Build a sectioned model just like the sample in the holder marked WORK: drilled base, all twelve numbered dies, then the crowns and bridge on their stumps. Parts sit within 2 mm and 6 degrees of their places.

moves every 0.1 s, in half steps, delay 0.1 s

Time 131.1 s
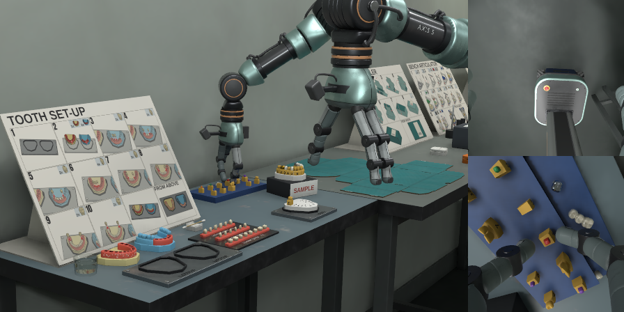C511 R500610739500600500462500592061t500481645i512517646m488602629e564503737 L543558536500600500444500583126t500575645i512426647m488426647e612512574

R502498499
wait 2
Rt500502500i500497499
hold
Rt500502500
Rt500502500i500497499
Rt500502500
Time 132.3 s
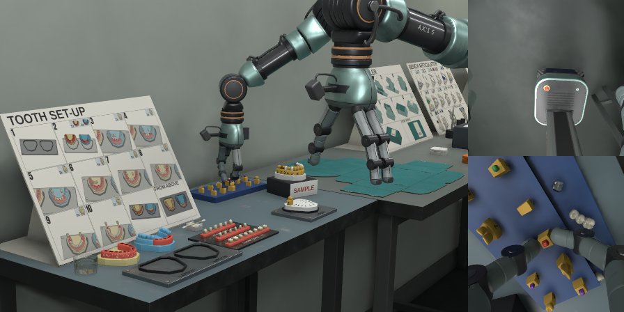C511 R500610739500600500462500592054t500486644i512512644m488602629e564503737 L543558536500600500444500583126t500575645i512426647m488426647e612512574

Rt500503499
Rt500503499
Rt500503499
R503494501
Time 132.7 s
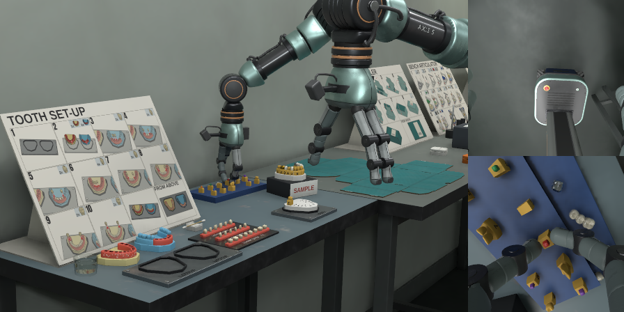C511 R500610739500600500462500592052t500488644i512512644m488602629e564503737 L543558536500600500444500583126t500575645i512426647m488426647e612512574

R503482501
R502468499
R504464499
R505466496500498500500
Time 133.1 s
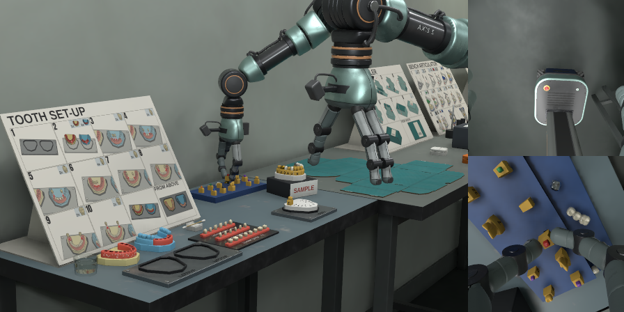C511 R500605739500600500462500592052t500488644i512512644m488602629e565499741 L543558536500600500444500583126t500575645i512426647m488426647e612512574

R511472489500490500500
R519478476500478500500
R534484453500456500500
R549488432500434500500
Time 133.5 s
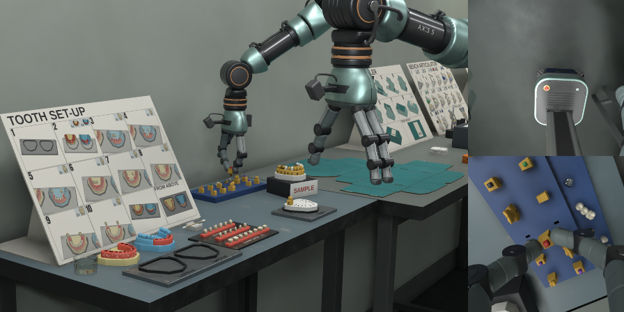C511 R504601734500600500446500584052t500488644i512512644m488602629e567495746 L543558536500600500444500583126t500575645i512426647m488426647e612512574

R561490417500418500500
R566492409499412498500
R567494406499410498500
R567494405499408498500
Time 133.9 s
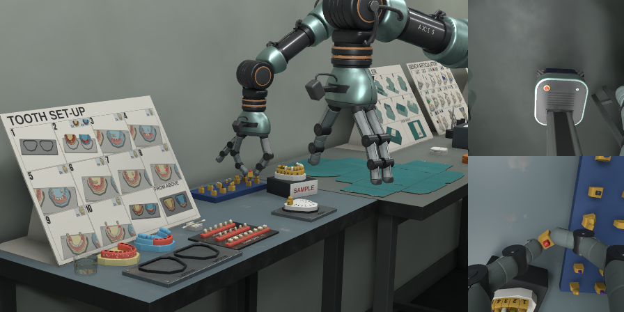C511 R517599715500600500407500536052t500488644i512512644m488602629e574496748 L543557536500600500444500583126t500575645i512426647m488426647e612512574

R567494405500406500500
R566494407500408500500
R564496410499412498500
R559498418499420498500
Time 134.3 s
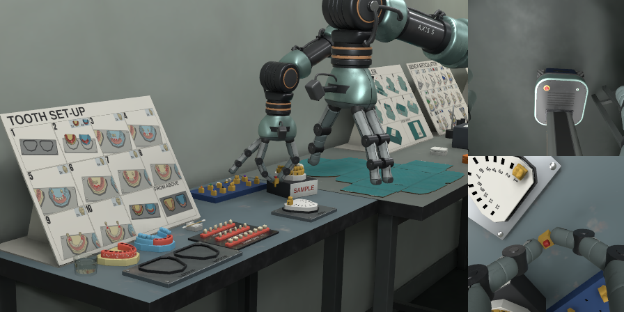C511 R530599695500600500404500471052t500488644i512512644m488602629e586507741 L543558536500600500444500583126t500575645i512426647m488426647e612512574

R546504436500438500500
R534510453500456500500
R517512477500476500500
R507512491
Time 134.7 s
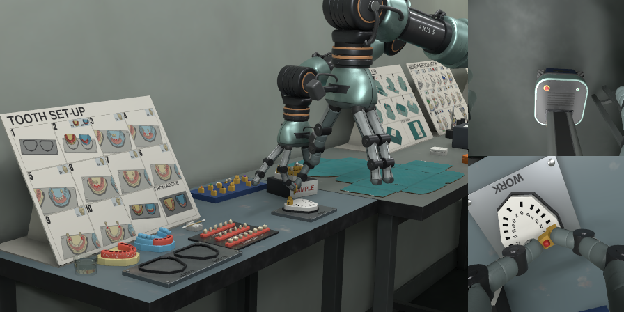C511 R537600685500600500420500440052t500488644i512512644m488602629e595514732 L543558536500600500444500583126t500575645i512426647m488426647e611512574

R504520499
R503526501
R503518501500500500500
hold
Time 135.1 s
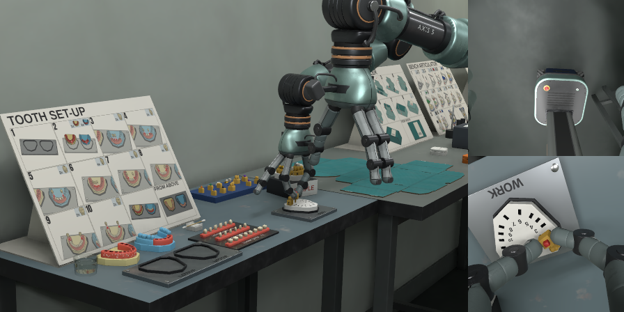C511 R537605685500600500421500439052t500488644i512512644m488602629e596516729 L543558536500600500444500583126t500575645i512426647m488426647e611512574

hold
hold
R500500500499498498500
R498500501
hold
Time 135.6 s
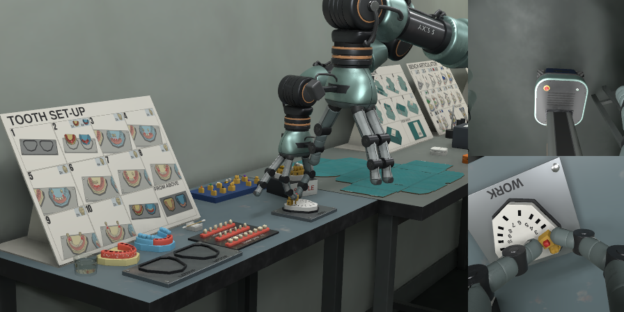C511 R537605685501600500421501439052t500488644i512512644m488602629e595517729 L543557536500600500444500583126t500575645i512426647m488426647e612512574

R500500500
R502502499
R502502499
R503504501
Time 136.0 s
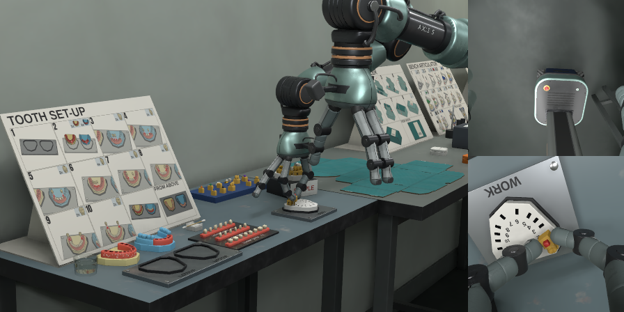C511 R536606685501600500421501439052t500488644i512512644m488602629e595517729 L543558536500600500444500583126t500575645i512426647m488426647e612512574

R503508501
R504508499
R504506499
hold
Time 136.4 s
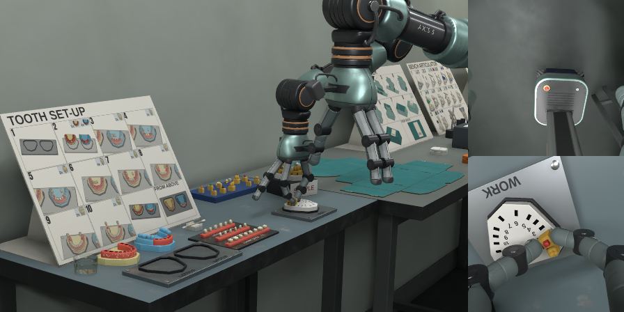C511 R537607685501600500421501439052t500488644i512512644m488602629e595517728 L543558536500600500444500583126t500575645i512426647m488426647e612512574

R502500499
hold
hold
Rt500499500i500501500
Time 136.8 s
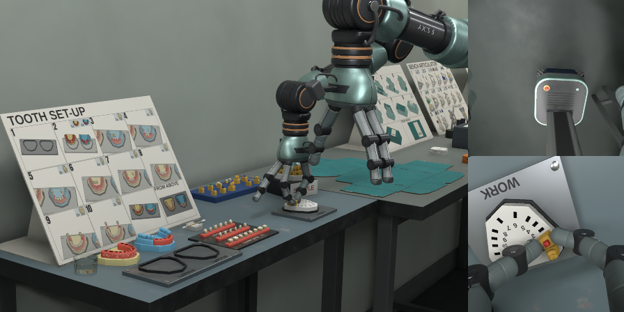C511 R537608685501600500421501439052t500488644i512512644m488602629e595518727 L543558536500600500444500583126t500575645i512426647m488426647e612512574

hold
Ri500501500
Rt500499500i500501500
Rt500499500
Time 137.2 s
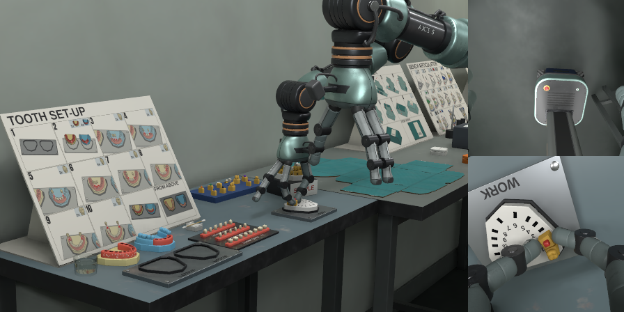C511 R537608685501600500421501439054t500487644i512514644m488602629e595518727 L543558536500600500444500583126t500575645i512426647m488426647e612512574

Ri500501500
Rt500498500i500502500
Ri500503501
Rt500498500i500502501
Rt500497501
hold
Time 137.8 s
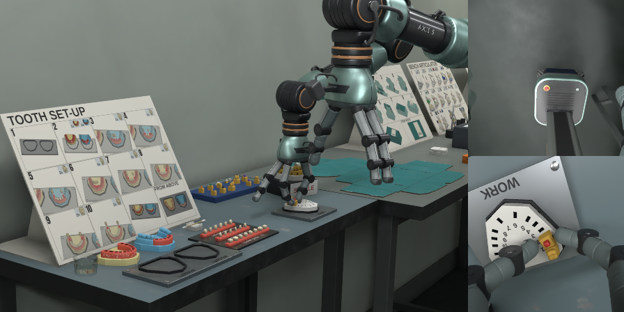C511 R537608685501600500421501439059t500483645i512517645m488602629e595518727 L543558536500600500444500583126t500575645i512426647m488426647e611512574

hold
R503484501
R503470501t500499500
R502466499
R501470502
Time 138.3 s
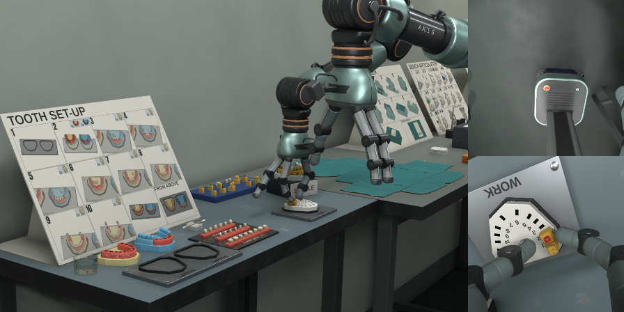C511 R537604685501600500421501439061t500482645i512517645m488602629e595516730 L543558536500600500444500583126t500575645i512426647m488426647e611512574

R495480504502508499500
R485486510500520500500
R465490522500542500500
R448494532500564500500
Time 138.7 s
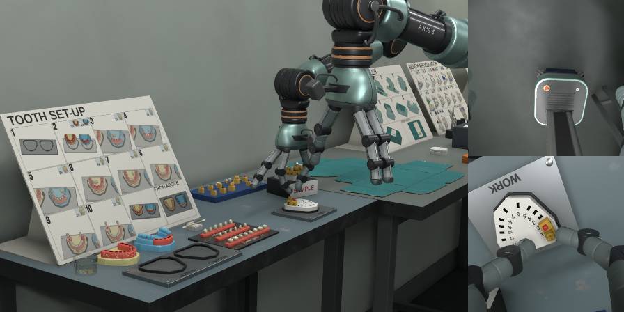C511 R534600686501600500415501447061t500481645i512517645m488602629e590513734 L543558536500600500444500583126t500575645i512426647m488426647e611512574

R434498540500580500500
R427500544500588500500
R426500547501590502500
R428500546501590502500
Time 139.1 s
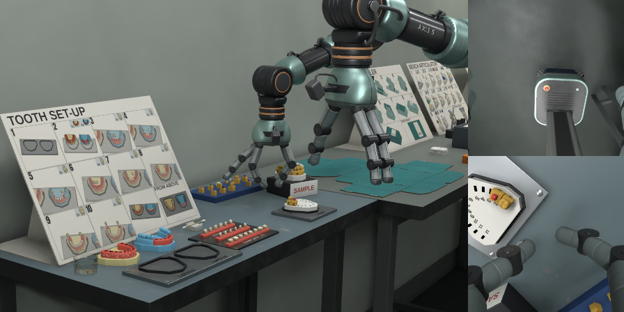C511 R519601695501600500400501503061t500481645i512517645m488602629e578510736 L543558536500600500444500583126t500575645i512426647m488426647e612512574

R428498546501590502500
R427498544501588502500
R427500544501588502500
R436504539501582502500
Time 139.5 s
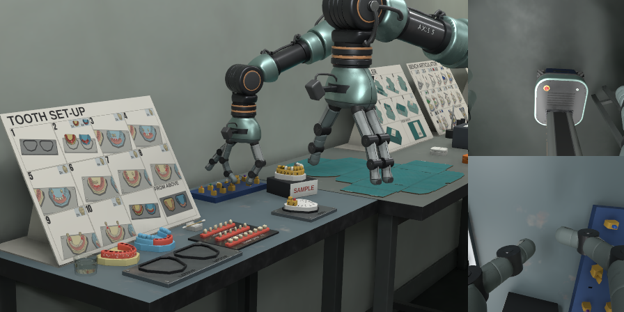C511 R503601705501600499423501564061t500481645i512517645m488602629e568508733 L543557536500600500444500583126t500575645i512426647m488426647e612512574

R448506532501566502500
R460508526501550502500
R480506514503530501500
R493502505
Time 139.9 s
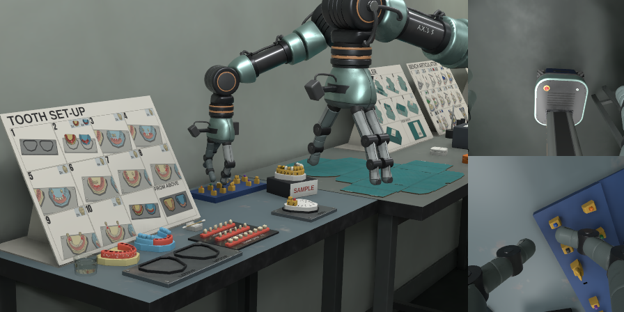C511 R492603712500600499459501591061t500481645i512517645m488602629e562509728 L543558536500600500444500583126t500575645i512426647m488426647e612512574

R500500500501502502500
hold
R504498500
hold
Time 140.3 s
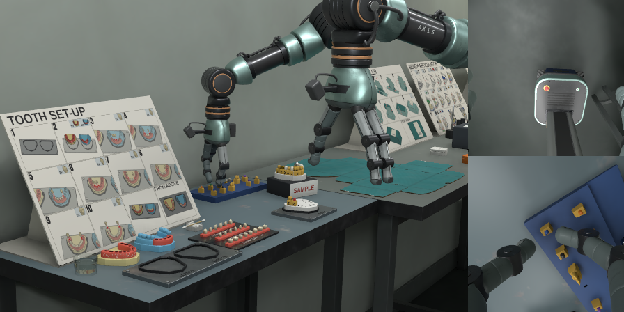C511 R492604712500600500462500592061t500481645i512517645m488602629e562509728 L543558536500600500444500583126t500575645i512426647m488426647e612512574

R502498499
R502508499
R502520499
R504522499
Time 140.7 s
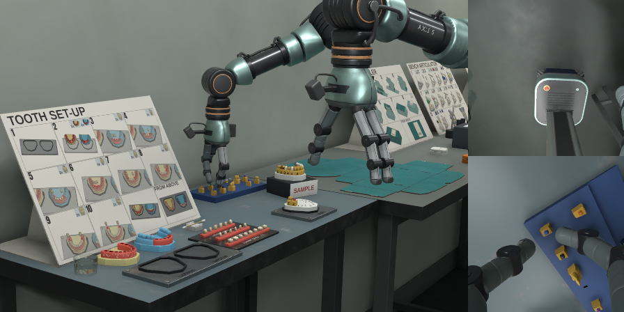C511 R492605712500600500462500592061t500481645i512517645m488602629e561510726 L543558536500600500444500583126t500575645i512426647m488426647e612512574

R504518499
R504514500
R502508499
hold
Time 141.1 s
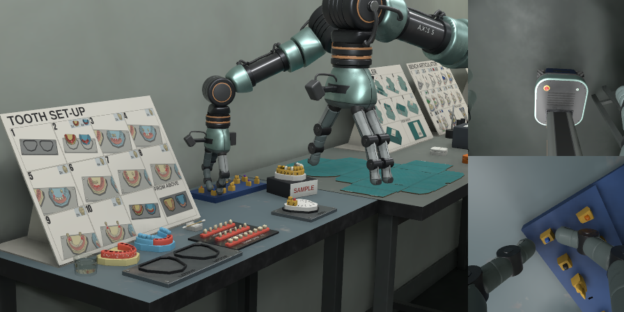C511 R492609712500600500462500592061t500481645i512517645m488602629e561512723 L543558536500600500444500583126t500575645i512426647m488426647e612512574

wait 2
Rt500502500i500497499
hold
Rt500502500
Rt500503500i500497499
hold
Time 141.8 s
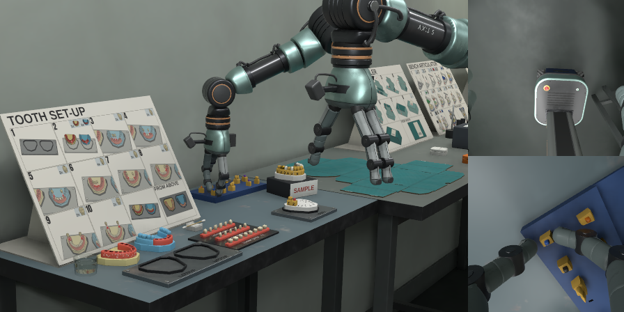C511 R492610712500600500462500592057t500484645i512514644m488602629e561512723 L543558536500600500444500583126t500575645i512426647m488426647e612512574

Rt500503499
Rt500503499i500498500
Rt500503499
Rt500503499i500498499
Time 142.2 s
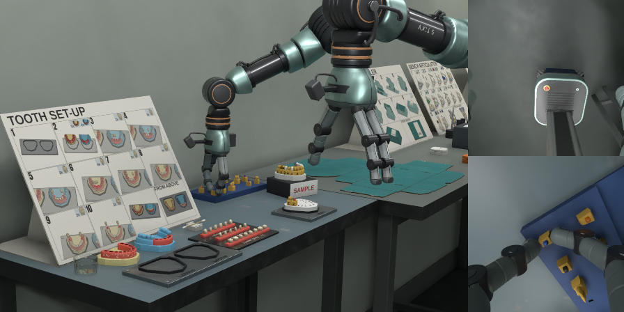C511 R492610712500600500462500592053t500487644i512512644m488602629e561512723 L543558536500600500444500583126t500575645i512426647m488426647e612512574

Rt500503499i500497499
Rt500504499
Rt500503499
R502496499
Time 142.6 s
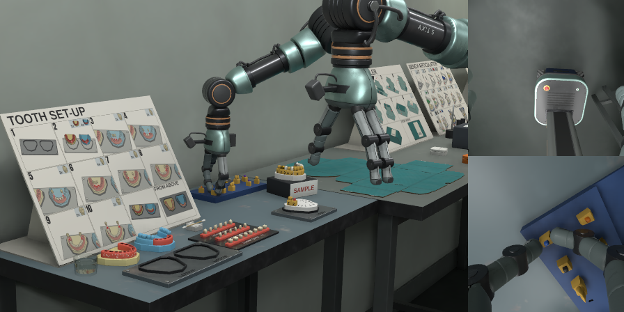C511 R492610712500600500462500592052t500488644i512512644m488602629e561512723 L543558536500600500444500583126t500575645i512426647m488426647e612512574

R502482499
R504468499
R504462500
R506466500500496500500
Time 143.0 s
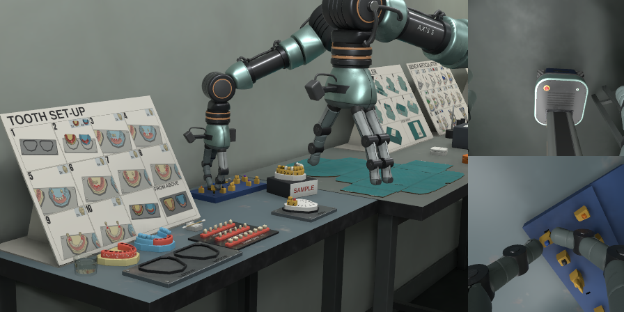C511 R492605712500600500461500592052t500489644i512512644m488602629e562510727 L543558536500600500444500583126t500575645i512426647m488426647e612512574

R512472493500486500500
R527482486499472498500
R546484474500450500500
R563486463500428500500
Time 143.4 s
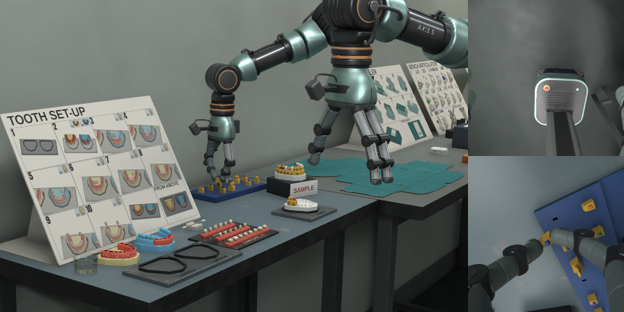C511 R497601709500600500443500582052t500489644i512512644m488602629e565508733 L543558536500600500444500583126t500575645i512426647m488426647e612512574

R577490456500412500500
R581494453500406500500
R582494452500406500500
R579494455499408498500
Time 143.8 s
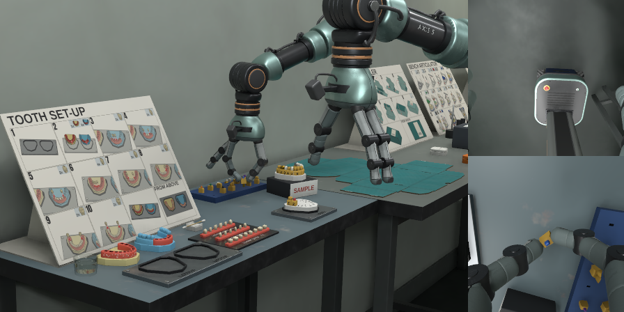C511 R513599700499600500405499530052t500489644i512512644m488602629e576508737 L543557536500600500444500583126t500575645i512426647m488426647e612512574

R581494453499406498500
R579494453500406500500
R579496455500408500500
R576500457499414498500
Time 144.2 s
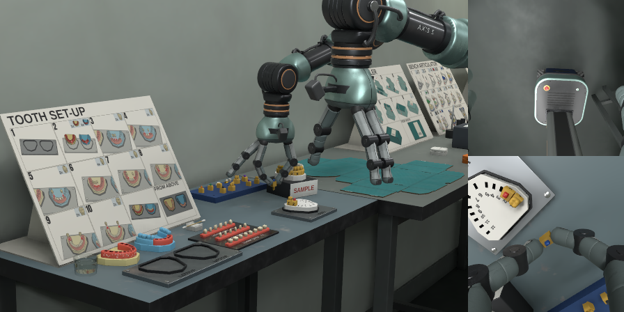C511 R529598690499600500407499462052t500489644i512512644m488602629e587511737 L543558536500600500444500583126t500575645i512426647m488426647e612512574

R563504463499428498500
R544508475500450500500
R525510486500472500500
R511512494500488500500
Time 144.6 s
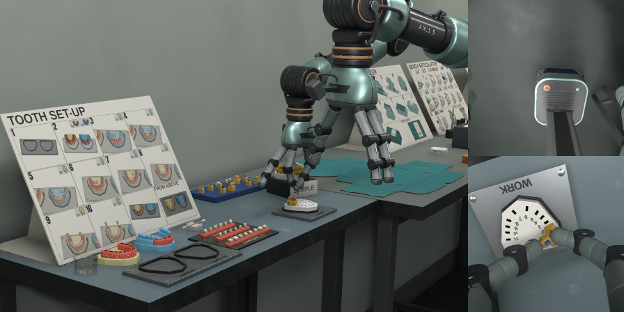C511 R539600684500600500429500429052t500489644i512512644m488602629e597514732 L543558536500600500444500583126t500575645i512426647m488426647e611512574

R502520499
R502526499
R503520501
hold
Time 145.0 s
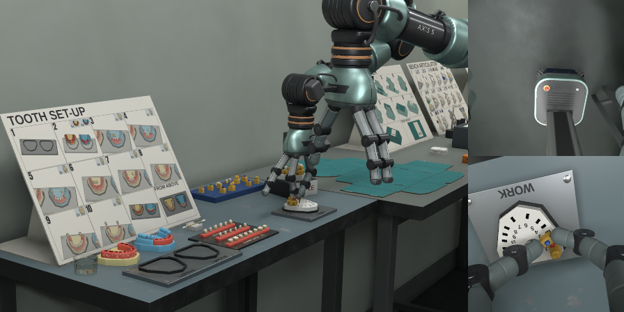C511 R539605684500600500430500428052t500489644i512512644m488602629e598516729 L543558536500600500444500583126t500575645i512426647m488426647e611512574

hold
hold
R501500502494498500500
R499500503488498502500
R501500502490498502500
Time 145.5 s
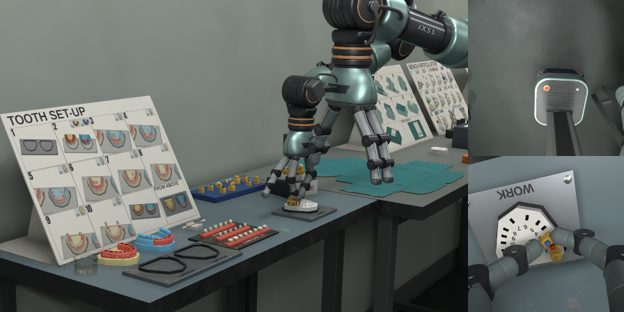C511 R539605684500600497431497428052t500489644i512512644m488602629e597515731 L543558536500600500444500583126t500575645i512426647m488426647e611512574

hold
R502502499
R502504499
R502506499
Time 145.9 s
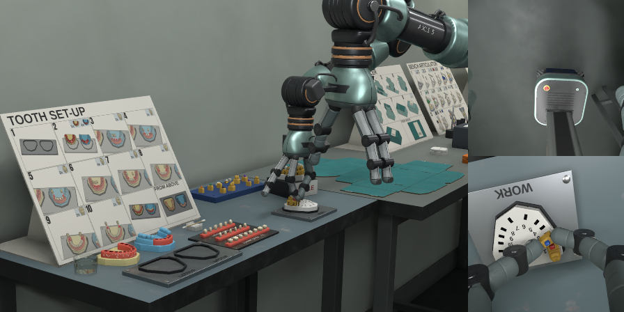C511 R539606684499600493431495428052t500489644i512512644m488602629e597515732 L543558536500600500444500583126t500575645i512426647m488426647e611512574

R502506499
R502506499
R503506501
hold
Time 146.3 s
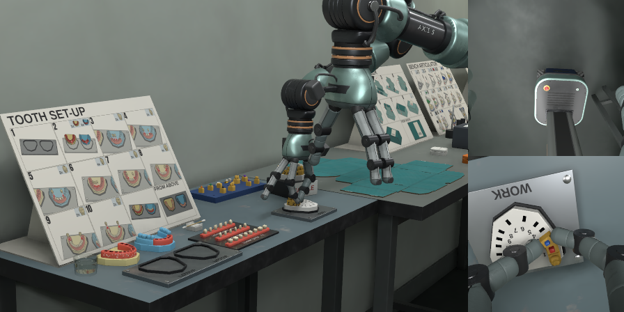C511 R539607684499600494431495428052t500489644i512512644m488602629e597515731 L543558536500600500444500583126t500575645i512426647m488426647e611512574

R502500499
hold
hold
Rt500499500i500501500
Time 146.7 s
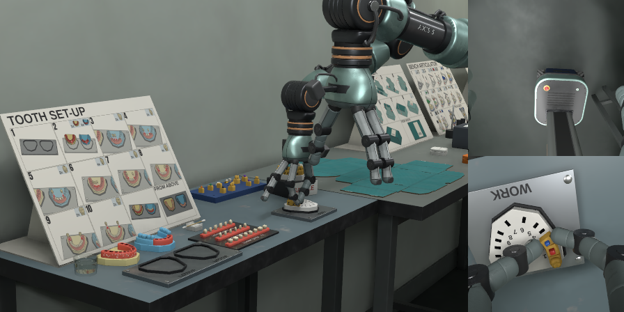C511 R539608684499600494431495428052t500489644i512512644m488602629e597515731 L543558536500600500444500583126t500575645i512426647m488426647e611512574

hold
Rt500499500
Rt500499500i500501500
Rt500498500
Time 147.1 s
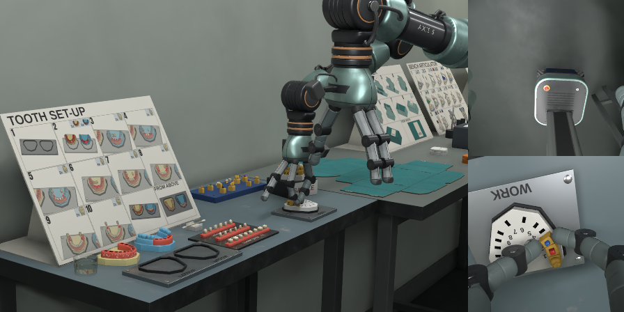C511 R539608684499600493431495428054t500487644i512514645m488602629e597515731 L543558536500600500444500583126t500575645i512426647m488426647e611512574

Ri500501500
Rt500498500i500501500
Rt500498500i500503501
Rt500498501
Rt500498501
hold
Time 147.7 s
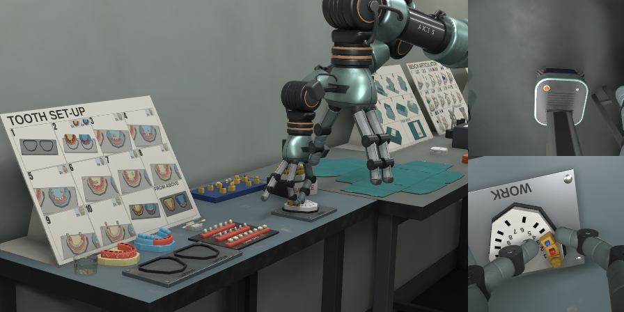C511 R539608684499600494431495428059t500484645i512517645m488602629e597515731 L543558536500600500444500583126t500575645i512426647m488426647e611512574

Rt500498500
R503496501
R503482501t500498500
R503464501
R499456503500506500500
R492454512500514500500
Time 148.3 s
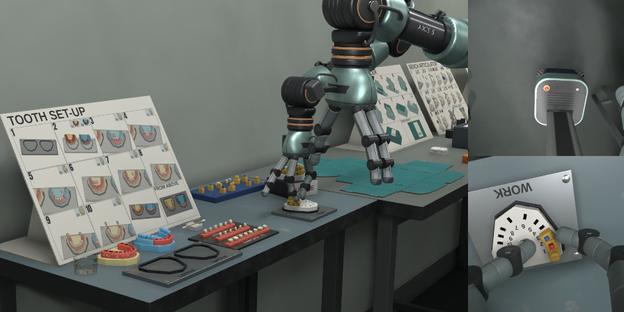C511 R539603684499600494431495428061t500482645i512517645m488602629e596513735 L543558536500600500444500583126t500575645i512426647m488426647e611512574

R475458531501534497500t500500501
R460466553502558495500
R449480575502580493500
R444492589499594492500
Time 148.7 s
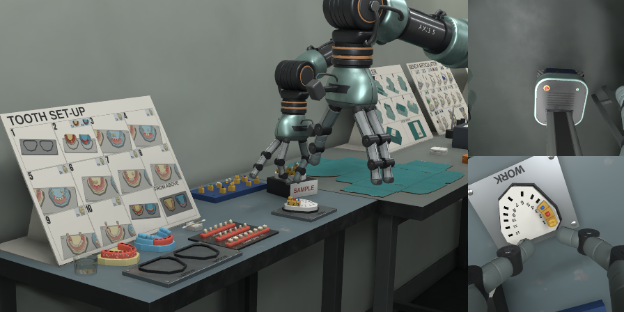C511 R532596692500600495412497452061t500481646i512517645m488602629e584502745 L543558536500600500444500583126t500575645i512426647m488426647e612512574

R449500598496602491500t500499500
R460500598495600493500
R468500602495600493500
R477500603493598494500
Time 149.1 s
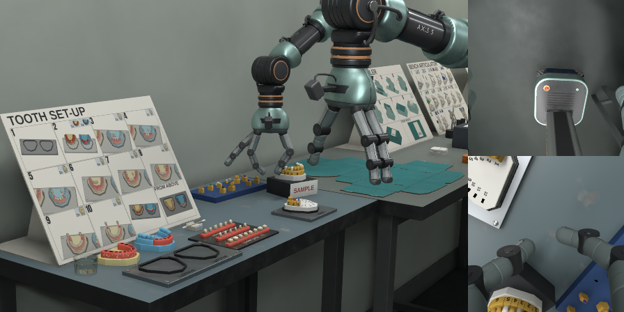C511 R522596713502600492403504524062t500481646i512517645m488602629e572486753 L543558536500600500444500583126t500575645i512426647m488426647e612512574

R485500604492598496500
R493502607492598496500
R499512599493588498500
R504522586494576500500
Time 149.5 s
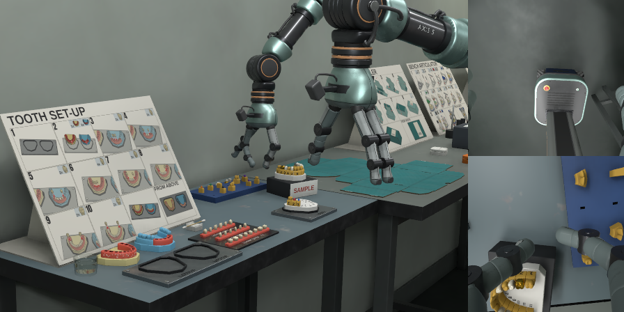C511 R518597735498599487442510581062t500481646i512517645m488602629e568477757 L543558536500600500444500583126t500575645i512426647m488426647e612512574

R507530559496552501500
R507530531498528501500
R505520513500514500500
hold
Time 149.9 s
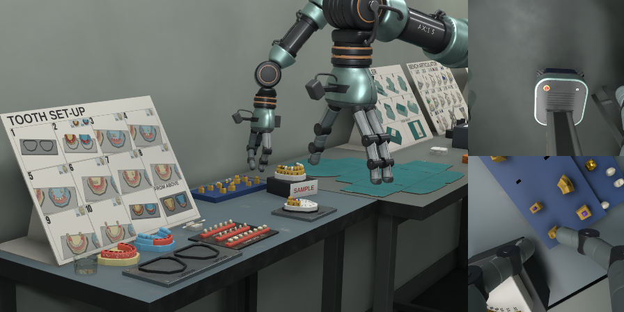C511 R519603746493599485472512595062t500481646i512517645m488602629e573483755 L543557536500600500444500583126t500575645i512426647m488426647e612512574

hold
R504498499
hold
R504498499
